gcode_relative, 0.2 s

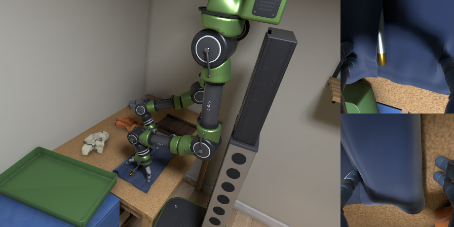R 389 -57 25, 0 0 -100, 99 -13 1, 102, tips 0 -60 145, 12 59 147, -12 59 147. L 333 190 35, 24 -3 -97, -96 13 -24, 121, tips 0 72 145, 12 -67 147, -12 -66 147. Base. Camera -36 956 939, 25 -81 -52, -92 -37 13

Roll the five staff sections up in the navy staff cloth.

T1 G91 G1 X0.0 Y0.0 Z0.0 A0.0 B0.0 C0.0 S101.9
T2 G91 G1 X0.7 Y-0.1 Z0.6 A0.0 B-0.6 C0.0 S119.7
